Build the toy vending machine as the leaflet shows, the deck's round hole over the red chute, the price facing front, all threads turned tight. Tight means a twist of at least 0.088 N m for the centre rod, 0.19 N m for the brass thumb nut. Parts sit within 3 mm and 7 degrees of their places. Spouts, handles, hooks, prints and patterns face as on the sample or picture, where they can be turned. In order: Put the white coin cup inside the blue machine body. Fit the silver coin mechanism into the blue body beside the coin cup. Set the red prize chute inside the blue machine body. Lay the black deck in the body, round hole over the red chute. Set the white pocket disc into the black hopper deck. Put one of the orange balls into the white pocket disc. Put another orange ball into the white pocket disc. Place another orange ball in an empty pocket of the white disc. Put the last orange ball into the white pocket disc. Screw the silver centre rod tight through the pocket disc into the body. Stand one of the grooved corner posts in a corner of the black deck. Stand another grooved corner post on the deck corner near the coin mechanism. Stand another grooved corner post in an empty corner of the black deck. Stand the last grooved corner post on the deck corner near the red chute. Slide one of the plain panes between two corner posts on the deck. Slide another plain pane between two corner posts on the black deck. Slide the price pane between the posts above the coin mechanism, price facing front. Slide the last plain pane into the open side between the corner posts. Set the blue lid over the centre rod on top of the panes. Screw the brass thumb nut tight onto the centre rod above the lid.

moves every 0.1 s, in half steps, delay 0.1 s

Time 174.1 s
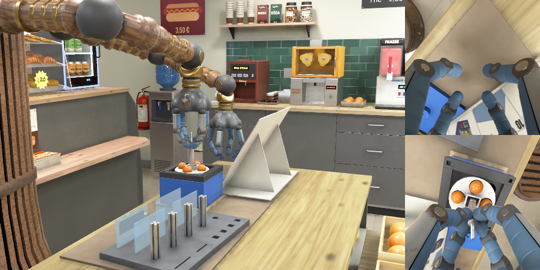C511 R492575604499600500457499590010t500486678i515500677m501515679r485500678e439482517 L525605696500600500541500591054t500536679i537500679m500463679r464500679e450502762

R497498500500594500500e501512504
R497496500500592500500
R497498500500592500500e501514504
R497498500500592500500
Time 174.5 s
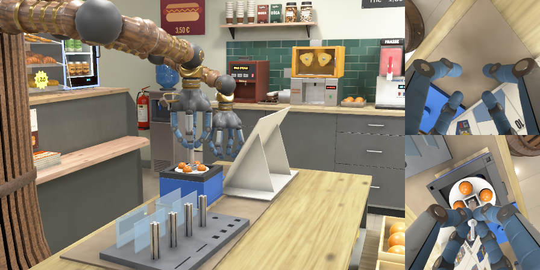C511 R492575604499600500527500596010t500486678i515500677m501515678r485500678e438485516 L524605696500600500541500591054t500536679i537500679m500463679r464500679e450502762

R497496500500592500500e500514503
R499498499500592500500m498470479
R499498499500592500500e500514503
R499496499500592500500
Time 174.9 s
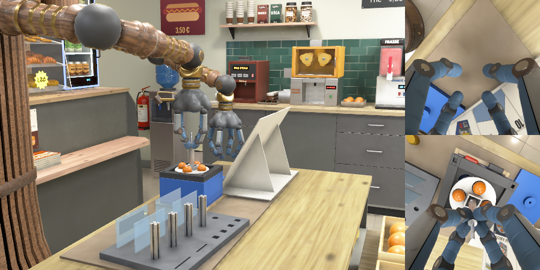C511 R492575604499600500583500555010t500486678i515500677m501515678r485500678e438487516 L524605696500600500541500591054t500536679i537500679m500463679r464500679e450502762

R499498499500592500500e499516501
R499498499500592500500
R499498499499592499500e500520506
R499498499499594499500e497516500
